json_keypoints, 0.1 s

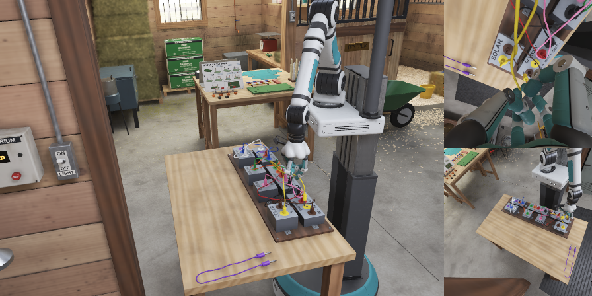R 293 362 224, 0 0 -100, -97 25 0, 21, tips 0 28 100, 26 -8 109, 8 10 147, -9 10 148, -26 -8 108. Base. Camera 576 1509 891, 0 -91 -42, -100 2 -5
{"arm": {"points": [293.0, 361.9, 344.2, 312.9, 356.9, 224.2, 273.6, 367.2, 224.2], "thumb": [0.0, 28.0, 99.6], "index": [25.6, -7.9, 108.7], "middle": [8.5, 10.0, 147.2], "ring": [-9.3, 10.3, 147.5], "little": [-25.8, -8.5, 108.4]}, "base": [0.0, 0.0, 0.000]}

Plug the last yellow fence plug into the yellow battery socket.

{"arm": {"points": [289.4, 356.2, 342.3, 308.3, 351.5, 222.4, 271.0, 361.2, 222.3], "thumb": [0.0, 27.8, 98.9], "index": [25.6, -8.2, 108.8], "middle": [6.9, 9.6, 146.7], "ring": [-7.4, 9.6, 147.1], "little": [-25.8, -8.4, 108.7]}, "base": [0.1, 0.1, 0.000]}
